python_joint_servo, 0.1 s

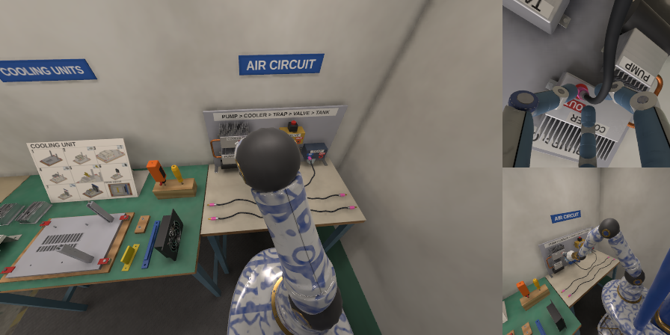R joints -41 25 -27 124 15 -31 -88, 643 125 210, 91 4 -41, -5 100 -2, 23, tips 0 -20 146, 17 10 147, -15 12 146. Torso joints 560. Base. Camera 20 144 735, 69 -6 -72, -9 -100 0
arm.servo_j([-0.720, 0.443, -0.473, 2.162, 0.261, -0.538, -1.532])
arm.gripper.move(0.023)
arm.move_thumb(0.000, -0.020, 0.146)
arm.move_index(0.017, 0.010, 0.147)
arm.move_middle(-0.015, 0.012, 0.146)
torso.move(0.560)
base.move(0.000, 0.000, 0.000)

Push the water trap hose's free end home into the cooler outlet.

arm.servo_j([-0.717, 0.313, -0.464, 2.202, 0.172, -0.393, -1.570])
arm.gripper.move(0.035)
arm.move_thumb(0.000, -0.025, 0.146)
arm.move_index(0.021, 0.012, 0.147)
arm.move_middle(-0.022, 0.013, 0.146)
